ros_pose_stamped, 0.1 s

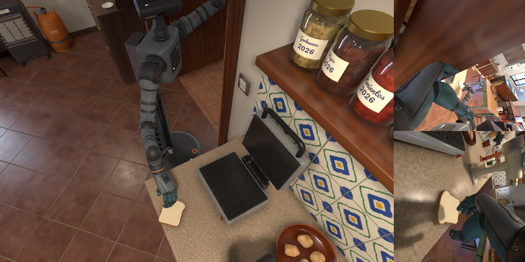R 275 -636 70, -17 -45 -88, 94 -34 0, 50, tips 15 15 124, 21 79 125, 4 80 125, -12 80 122, -27 82 109. L 314 107 629, -38 -91 -16, -89 32 31, 96, tips 15 12 123, 21 -106 124, 4 -106 125, -13 -107 122, -28 -104 102. Camera 550 -922 1071, -20 55 -81, 95 30 -3
right_pose: {position: {x: 0.2754, y: -0.6363, z: 0.0701}, orientation: {x: 0.793, y: 0.556, z: -0.205, w: 0.143}}
right_gripper: {position: 0.0496}
right_thumb: {thumb_x: 0.0153, thumb_y: 0.0147, thumb_z: 0.1243}
right_index: {index_x: 0.0210, index_y: 0.0791, index_z: 0.1254}
right_middle: {middle_x: 0.0041, middle_y: 0.0796, middle_z: 0.1254}
right_ring: {ring_x: -0.0124, ring_y: 0.0801, ring_z: 0.1217}
right_little: {little_x: -0.0272, little_y: 0.0818, little_z: 0.1094}
left_pose: {position: {x: 0.3139, y: 0.1069, z: 0.6289}, orientation: {x: 0.519, y: -0.559, z: 0.267, w: 0.589}}
left_gripper: {position: 0.0960}
left_thumb: {thumb_x: 0.0150, thumb_y: 0.0120, thumb_z: 0.1231}
left_index: {index_x: 0.0211, index_y: -0.1056, index_z: 0.1242}
left_middle: {middle_x: 0.0040, middle_y: -0.1062, middle_z: 0.1253}
left_ring: {ring_x: -0.0126, ring_y: -0.1069, ring_z: 0.1215}
left_little: {little_x: -0.0282, little_y: -0.1044, little_z: 0.1022}

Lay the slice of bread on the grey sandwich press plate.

right_pose: {position: {x: 0.2770, y: -0.6393, z: 0.0483}, orientation: {x: 0.793, y: 0.555, z: -0.206, w: 0.144}}
right_gripper: {position: 0.0499}
right_thumb: {thumb_x: 0.0154, thumb_y: 0.0145, thumb_z: 0.1243}
right_index: {index_x: 0.0210, index_y: 0.0794, index_z: 0.1246}
right_middle: {middle_x: 0.0041, middle_y: 0.0797, middle_z: 0.1254}
right_ring: {ring_x: -0.0125, ring_y: 0.0799, ring_z: 0.1217}
right_little: {little_x: -0.0275, little_y: 0.0818, little_z: 0.1090}
left_pose: {position: {x: 0.3139, y: 0.1068, z: 0.6289}, orientation: {x: 0.519, y: -0.559, z: 0.267, w: 0.589}}
